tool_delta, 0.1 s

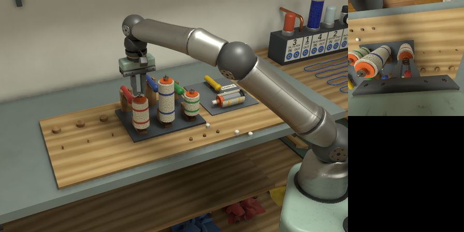R -128 630 1150, 0 100 0, -91 0 -41, 19. Base. Camera 825, -1 54 84, 100 1 0

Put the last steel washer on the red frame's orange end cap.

R500500506500500500492 B500500500
